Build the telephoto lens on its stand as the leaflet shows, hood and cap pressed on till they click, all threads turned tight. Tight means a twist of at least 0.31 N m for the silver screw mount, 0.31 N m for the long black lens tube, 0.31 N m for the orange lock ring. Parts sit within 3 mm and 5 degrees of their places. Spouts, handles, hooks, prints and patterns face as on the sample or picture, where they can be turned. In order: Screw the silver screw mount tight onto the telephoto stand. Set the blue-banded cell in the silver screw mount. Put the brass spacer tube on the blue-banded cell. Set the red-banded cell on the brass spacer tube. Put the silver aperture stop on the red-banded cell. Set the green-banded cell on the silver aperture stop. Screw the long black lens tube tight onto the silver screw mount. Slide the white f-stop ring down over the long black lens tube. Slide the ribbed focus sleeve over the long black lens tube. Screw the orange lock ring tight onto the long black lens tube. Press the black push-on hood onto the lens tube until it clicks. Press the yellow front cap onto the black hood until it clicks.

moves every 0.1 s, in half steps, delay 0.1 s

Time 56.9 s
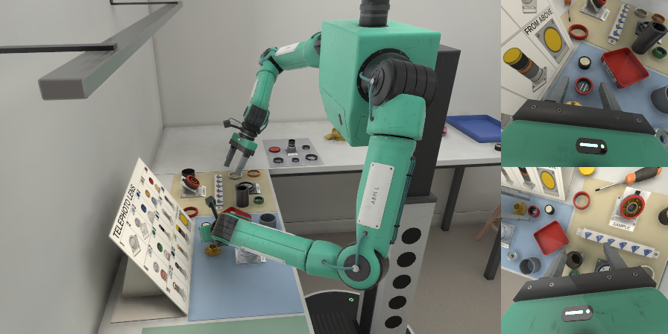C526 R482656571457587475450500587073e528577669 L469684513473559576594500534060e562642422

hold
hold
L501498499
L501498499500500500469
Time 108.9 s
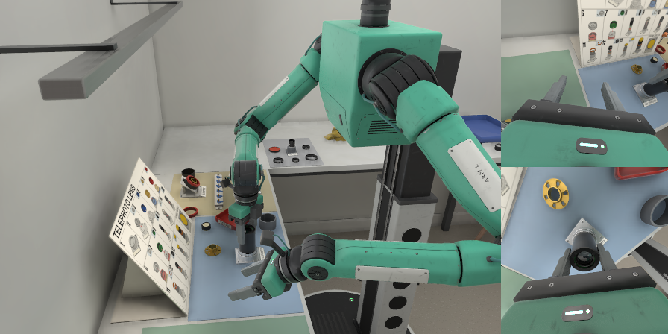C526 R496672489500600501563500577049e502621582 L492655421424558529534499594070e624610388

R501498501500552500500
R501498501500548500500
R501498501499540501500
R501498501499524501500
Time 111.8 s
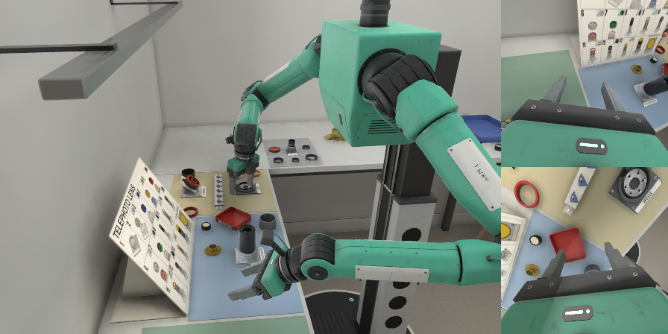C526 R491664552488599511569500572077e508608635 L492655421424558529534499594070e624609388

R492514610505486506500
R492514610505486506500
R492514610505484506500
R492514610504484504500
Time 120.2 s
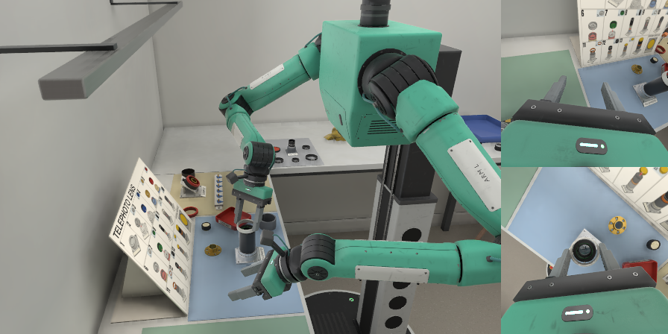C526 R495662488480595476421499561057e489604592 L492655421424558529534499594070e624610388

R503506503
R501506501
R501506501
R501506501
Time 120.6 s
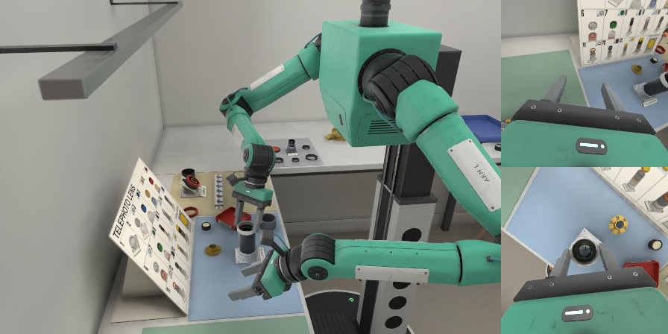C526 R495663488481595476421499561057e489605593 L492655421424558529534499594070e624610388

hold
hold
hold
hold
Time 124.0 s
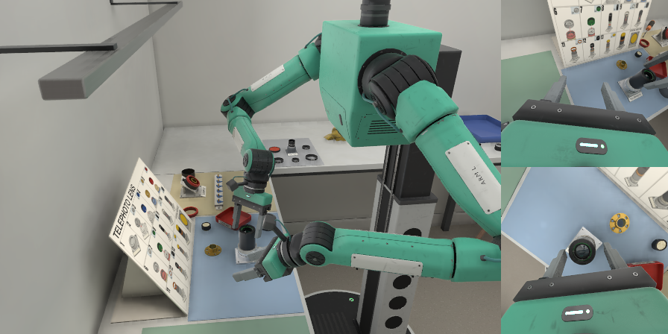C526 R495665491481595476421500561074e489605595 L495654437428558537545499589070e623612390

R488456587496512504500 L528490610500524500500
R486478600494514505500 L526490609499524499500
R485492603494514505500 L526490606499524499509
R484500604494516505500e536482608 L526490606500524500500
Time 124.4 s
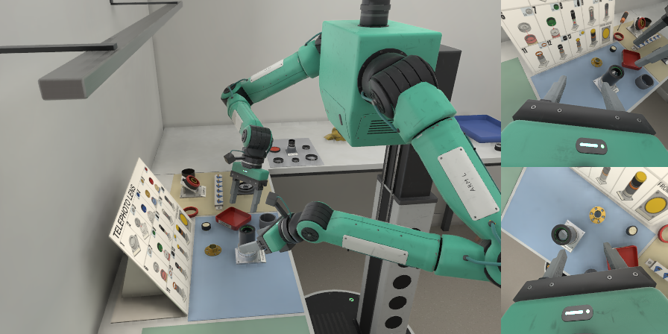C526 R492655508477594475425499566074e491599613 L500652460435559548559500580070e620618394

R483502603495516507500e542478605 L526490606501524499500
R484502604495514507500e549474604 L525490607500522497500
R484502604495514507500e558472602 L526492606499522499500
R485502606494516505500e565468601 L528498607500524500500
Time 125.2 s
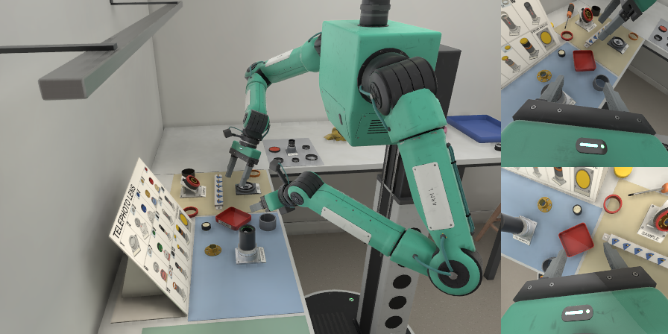C526 R485656551463589474442499581074e514588656 L511652505455560566583500556079e607636412

R488500584497514506500 L521572570500522500500
R492500562498510504500 L519576556500522500500
R495498539 L515572543500520500500
R498498518500502503500 L510554529501514499500
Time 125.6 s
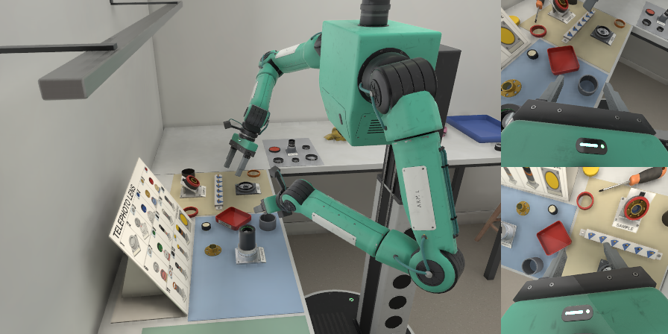C526 R482656570456587475450499586074e529579669 L515668522468561573592500540079e600641418

L508534520501510499500
L505516509
hold
hold
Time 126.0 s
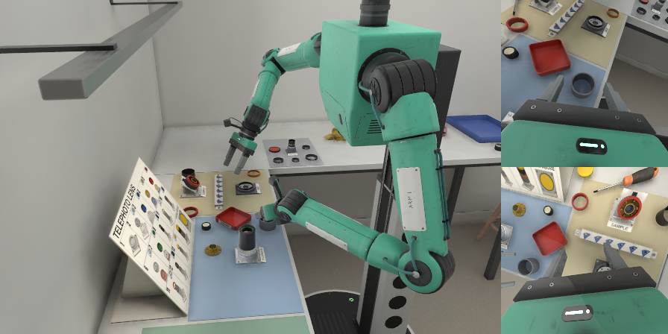C526 R482656572456586475450499587074e530579670 L516675526473560575594499534079e597642419

hold
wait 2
R502500496
L502498496
R502498496
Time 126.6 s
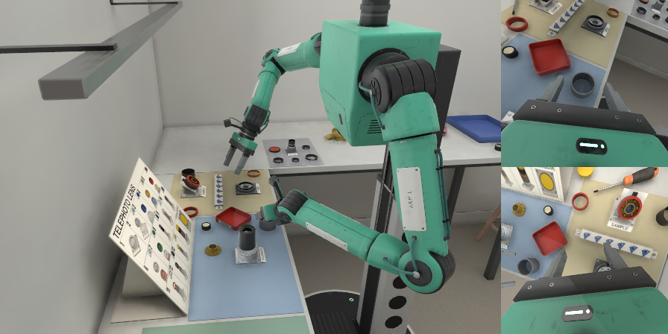C526 R482656572456586475450499587074e530579669 L516675526473560575594499534079e597642419

hold
hold
hold
L500512506
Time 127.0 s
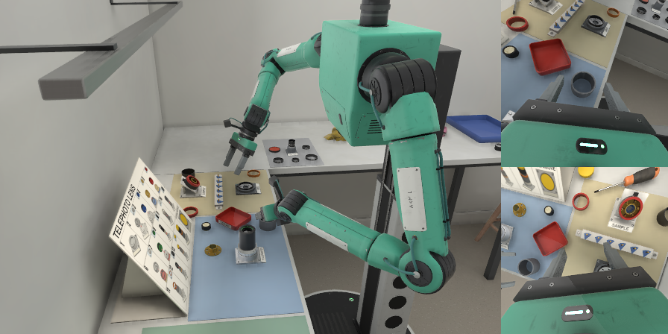C526 R482656571456586475450499587074e530579669 L516675525473560575594499534079e597642418

L498524513
L495534518
L493538520
L495530515
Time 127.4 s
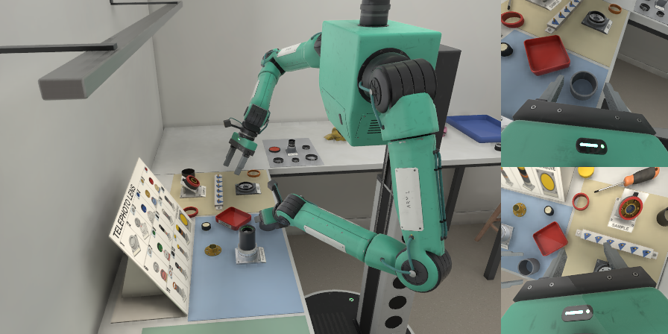C526 R482656571456586475450499587074e530579669 L515682529473560575594499534079e596643422

L498518510499500501500
L501508504
hold
hold
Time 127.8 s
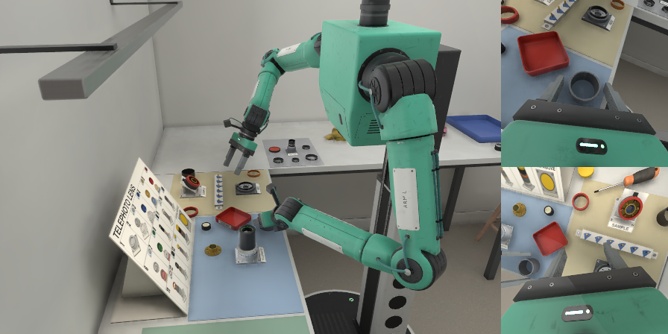C526 R482656571456586475450499587074e530579669 L514684531473561575594500534079e595644424

L501498499500500500469
hold
hold
hold
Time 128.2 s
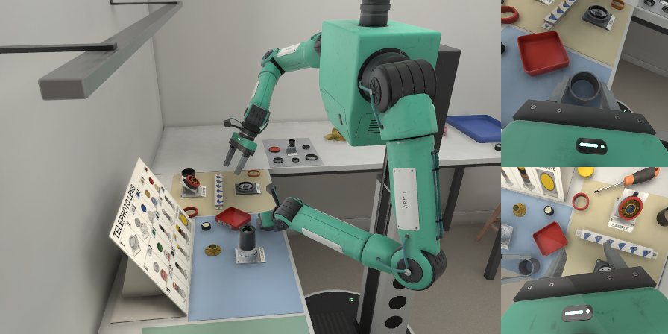C526 R482656571456586475450499587074e530579669 L514684531473561575594500534058e595644424

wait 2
L501490499500498500500
L502478496500496500500
L498462489500492500500
L491448478500490500500
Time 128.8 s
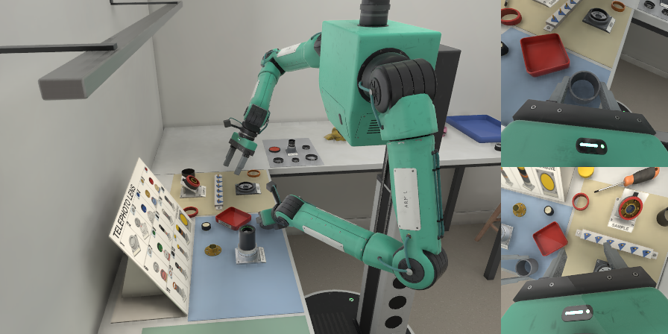C526 R481656571456586475450499587074e530579669 L514681530472561574593500536058e596644424

L485434463500486500500
L477426448500482500500
L473424438500480500500
L472426434500480500500
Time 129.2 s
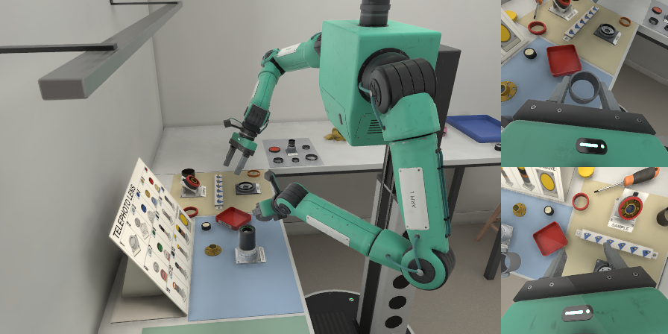C526 R482656571456586475450499587074e530579669 L510668522464561570589499546058e600643423

L471426432501482501500
L471428432501482501500
L468436426500480500500
L465448423500480500500
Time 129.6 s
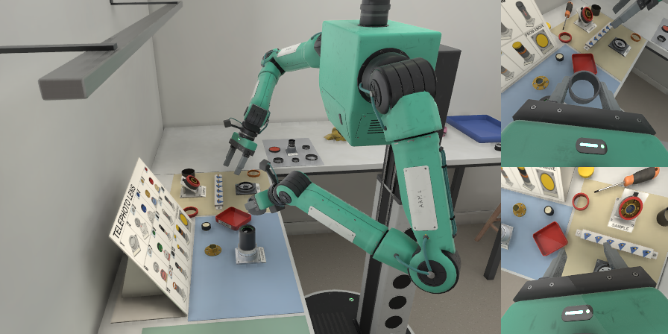C526 R482656571456586475450499587074e530579669 L502651505453561564580499560058e601640417

L469478428501482501500
L475510437500484500500
L484526455500488500500
L490526474499492501500
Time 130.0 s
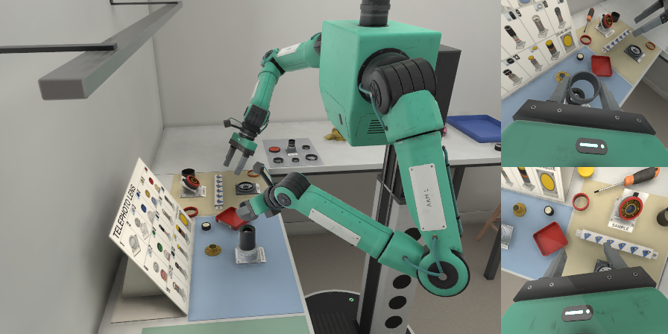C526 R482656571456586475450499587074e530579669 L497650493447561559573499568058e602638413

L496514490
L500504497
hold
hold
L501508499
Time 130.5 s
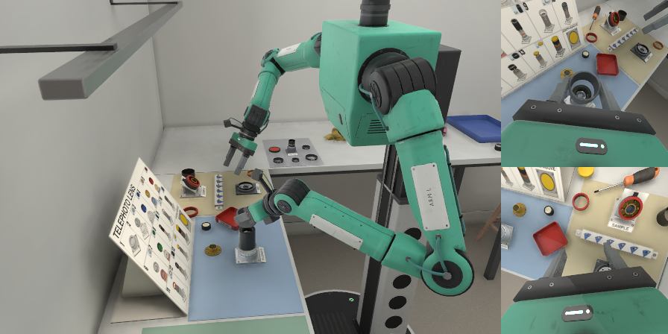C526 R482656571456586475450499587074e530579669 L496653491445561557572499570058e604637412

L503518497
L504520499
L503516500
L503512500
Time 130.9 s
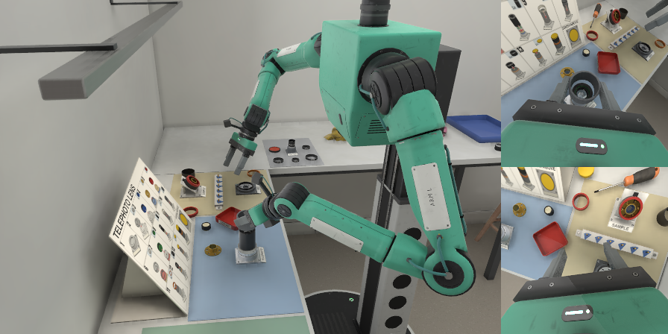C526 R482656571456586475450499587074e530579669 L496656491445561557572499570058e605637412

L501508499
L501506499
L501506499
L503506500
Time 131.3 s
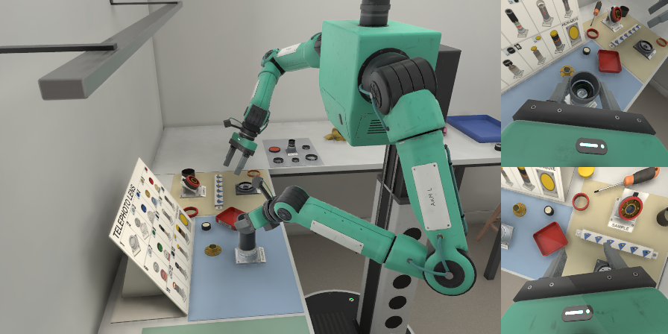C526 R482656571456586475450499587074e530579669 L496658491445561557572499570058e605637412

L503506500
L501506499
L501506499
hold
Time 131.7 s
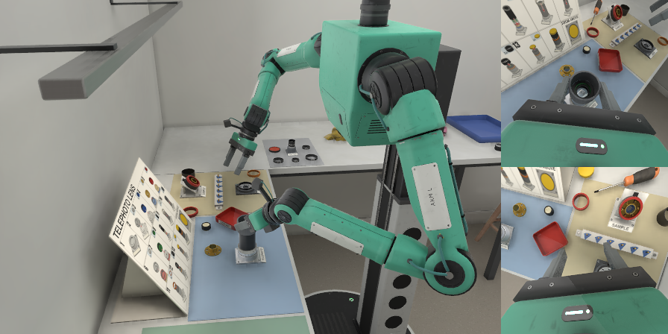C526 R482656571456586475450499587074e530579669 L496660491445561557572499570058e606637413

hold
hold
L501516499
L501536499
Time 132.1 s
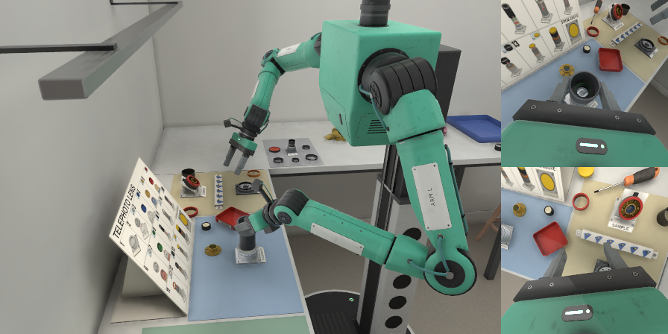C526 R482656571456586475450499587074e530579669 L496661491445561557572499570058e606637413

L501542499
L501538499
L501530499
L501522499
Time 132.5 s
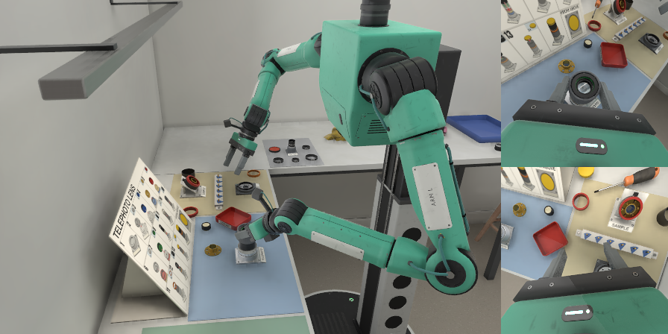C526 R482656571456586475450499587074e530579669 L496670491445561557572499570058e607637413

L501514499
L501510499
L501508499
L501508499
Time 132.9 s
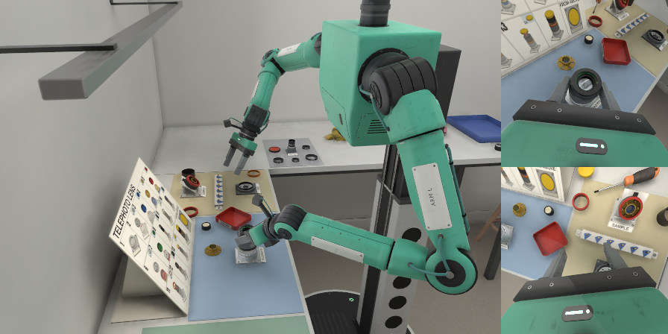C526 R482656571456586475450499587074e530579669 L496672491445561557572499570058e607637413

L501506499
L501506499
hold
L501502499499500499500
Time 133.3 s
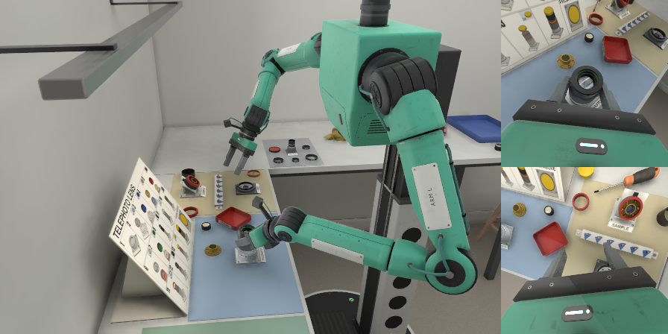C526 R482656571456586475450499587074e530579669 L496674491445561557572499570058e607637414

hold
hold
L501500499499500499517
L501498499
hold
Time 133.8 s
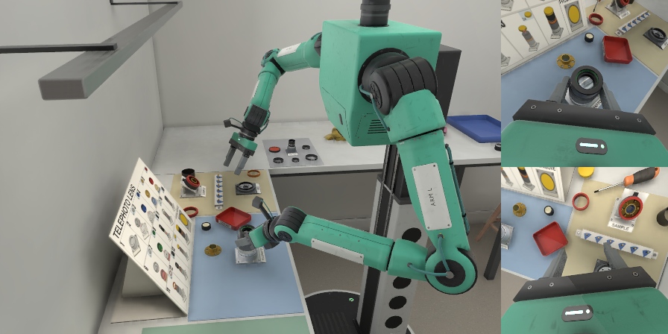C526 R482656571456586475450499587074e530579669 L496674491445561557572500570068e607637414

hold
hold
hold
hold
R505502506501494499500 L507486493
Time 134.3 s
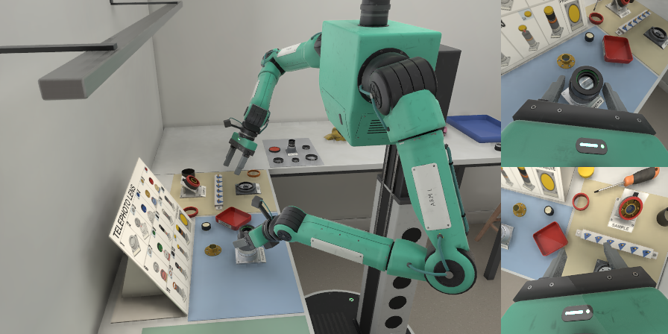C526 R482656571456586475450499587074e530579669 L496674491446562557572499570075e607638414

R509506513502488496500 L512470486
R514510525505480493500 L520450468
R518514535506472492500 L524440449501498501500
R522516542508468490500 L513442423501492501500
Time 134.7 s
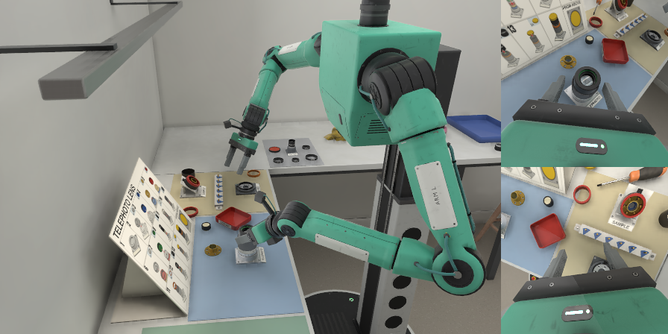C526 R484658576463589472438499579074e533575672 L499665484445562556571499570075e610633407

R524520544509466489500 L503456402503484500500
R522520545510464491500 L492470391503478503500
R522520548512464492500 L487482388503476503500e532452458
R523520549512462492500 L485488386501476501500e527454462
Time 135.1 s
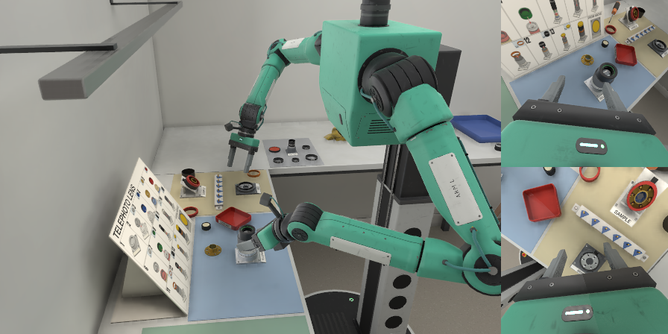C526 R489663586477593471420499561074e538569675 L498658462437560549561499579075e617622396

R523520549512462492504 L485488386500474503500e525458469
R523520549512464492500 L485490386501474504500e525464477
R523520549513464494500 L485490386501476504500
R523520549513462496500 L485490392500476503500
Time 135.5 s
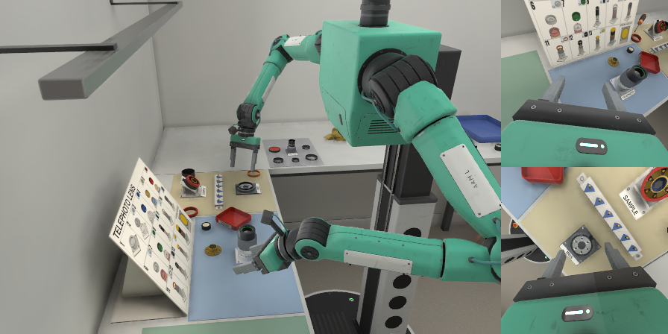C526 R493667597490596475407500537078e540566677 L494656438428558538546499589075e622613390

R522518551513462496500e506488503 L486492402500478503500
R520518552514464498500e504490502 L492494426501484501500
R519520550514464498500e507492505 L495494450500490500500
R522520551513464499500e508494503 L498496477
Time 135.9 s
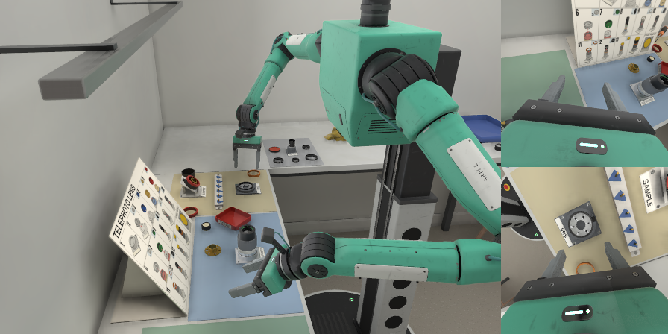C526 R497671606496598482401499514078e542564678 L492655423424558530535499593075e624610388

R520520552514464501500
R517518552514464501500
R519518550514464501500
R519518548513466502500
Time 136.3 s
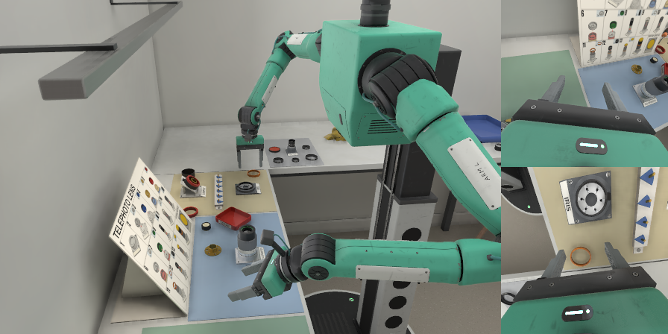C526 R501676617500600491401499487078e544563679 L492655421424558529534499594075e624609388

R516516545511468503500 L501500499
R513512535510476502500
R509508522507486502500
R504502510504492502500
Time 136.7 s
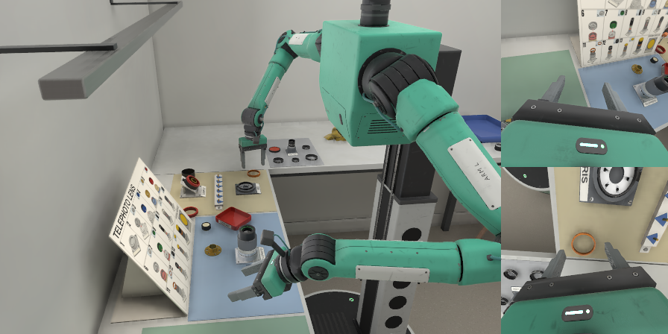C526 R504679626500600500406500466078e547562679 L492655421424558529534499594075e624609388

hold
R501498499
L503498500
hold
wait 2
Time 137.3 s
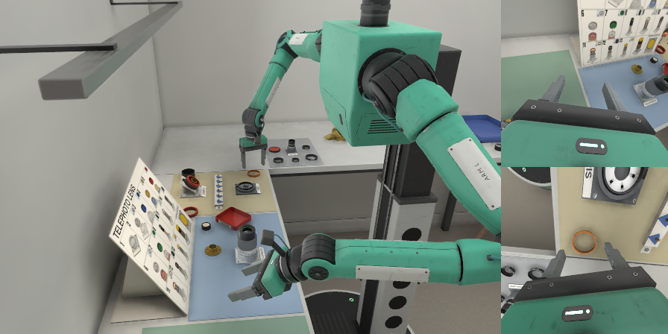C526 R504679626500600500406500465078e547562679 L492655421424558529534499594075e624609388

L503500500
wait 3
R501510499
R501524499
R503536500
R503538500
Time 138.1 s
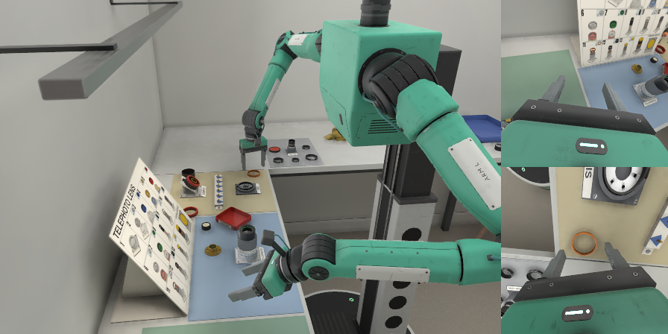C526 R504682626499600500406500465078e545564679 L492655421424558529534499594075e624609388

R501530499
R503518500
R503508500 L503498500
hold
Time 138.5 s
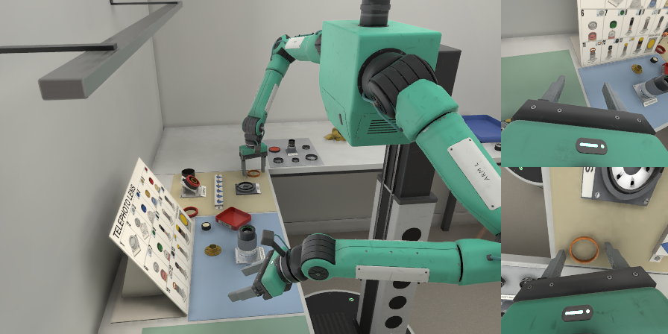C526 R504688626500600500406500465078e542567677 L492655421424558529534499594075e624609388

hold
R500498500500500500469
hold
hold
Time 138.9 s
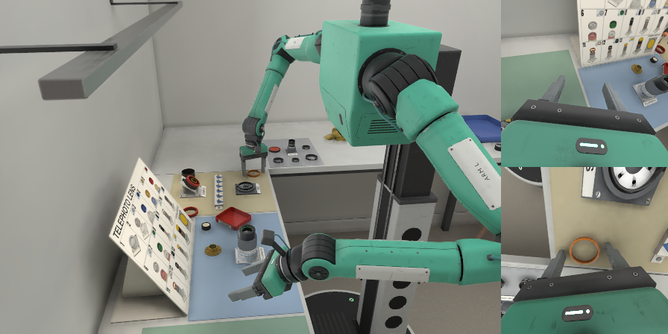C526 R504689626500600500406500465074e542567677 L492655421424558529534499594075e624609388

R503498500
hold
hold
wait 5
R501488501500496500500
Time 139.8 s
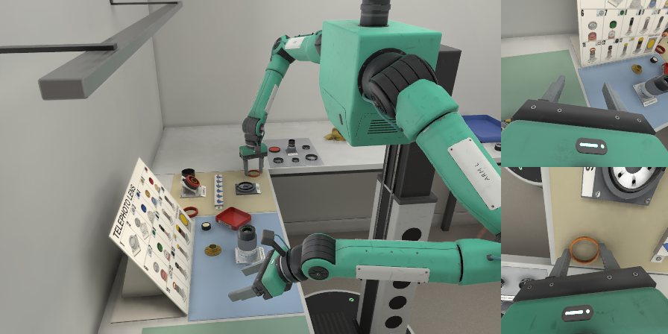C526 R504689626500600500406500465057e542567677 L492655421424558529534499594075e624609388

R501474499499490501500
R501454486499482501500
R499440469500476500500
R497440443501468499500
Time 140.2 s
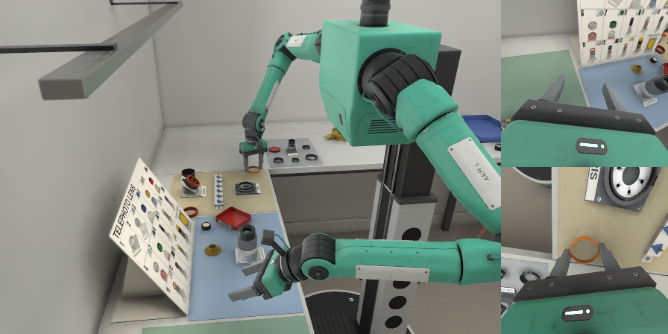C526 R504682624499600500410499457057e544565678 L492655421424558528534499594075e624609388

R492452418500464500500e461504487
R492466402500462500500e436516474
R492474396500462500500e426524467
R493478395500462500500e420526460
